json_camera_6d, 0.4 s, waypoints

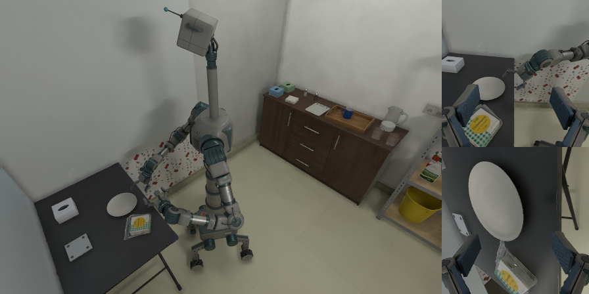R -579 305 1644, -49 84 21, 67 22 71, 96. L -372 258 1291, -63 -35 69, 76 -48 45, 96. Base. Camera 1310, -2 -77 -64
{"right": {"position": [-0.579, 0.305, 1.644], "rotation": [-0.556, -0.489, 0.672, 0.669, 0.217, 0.711], "gripper": 0.096}, "left": {"position": [-0.372, 0.258, 1.291], "rotation": [-0.172, -0.806, -0.567, 0.756, -0.477, 0.449], "gripper": 0.096}, "base": [0.000, 0.000, 0.000]}

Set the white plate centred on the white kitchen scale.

{"right": {"position": [-0.582, 0.305, 1.641], "rotation": [-0.586, -0.511, 0.629, 0.633, 0.196, 0.749], "gripper": 0.096}, "left": {"position": [-0.372, 0.258, 1.291], "rotation": [-0.171, -0.806, -0.567, 0.756, -0.476, 0.450], "gripper": 0.096}, "base": [0.000, -0.001, 0.000]}
